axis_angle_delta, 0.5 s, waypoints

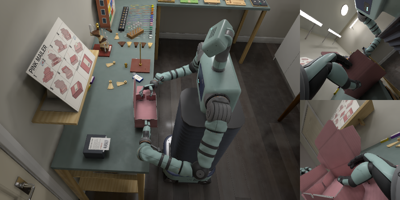R 393 -99 914, -3 99 -11, 99 5 15, 41, tips 22 16 104, 18 70 106, 6 70 105. L 379 173 942, 3 -70 -71, -4 71 -70, 48, tips 13 -10 105, 18 -69 105, 3 -70 105. Base. Camera 367 849 2042, 0 -63 -78, -100 -3 2

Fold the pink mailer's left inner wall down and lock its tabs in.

right position: -0.1 0.0 -0.6; rotation: 0.98 0.02 0.18 0.3; gripper: 4.8; thumb: -0.8 -0.7 0.0; index: 0.0 0.0 0.0; middle: -0.2 0.0 0.0
left position: 0.3 -6.1 0.0; rotation: 1.00 0.03 -0.01 20.0; gripper: 4.8; thumb: 0.0 0.0 0.0; index: 0.0 -0.1 0.0; middle: 0.0 0.0 0.0
base: 0.0 0.0 0.0
